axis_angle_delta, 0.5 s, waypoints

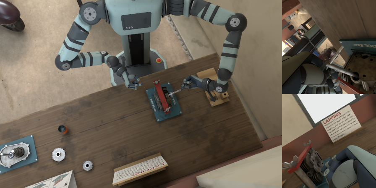R 380 -14 100, 28 94 -17, 96 -29 -1, 0, tips 17 37 67, 15 40 104, 5 37 62, -8 34 55. L 443 195 141, 19 -94 -28, 91 6 40, 0, tips 12 -52 97, 18 -35 103, 4 -24 94, -9 -37 46. Base. Camera 834 -45 1335, -31 2 -95, 13 99 -2

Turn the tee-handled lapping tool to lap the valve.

right position: -0.2 0.0 0.2; rotation: -0.95 -0.19 0.24 0.6; thumb: 0.0 0.0 0.0; index: 0.0 -0.1 0.0; middle: 0.0 0.0 0.0; ring: 0.0 0.0 0.0
left position: -1.7 0.6 -2.0; rotation: 0.19 -0.94 -0.28 68.0; thumb: 0.7 -2.0 -1.6; index: -0.4 1.4 -0.9; middle: -0.1 0.1 -0.1; ring: 0.0 0.0 0.0
base: 0.0 0.0 0.0
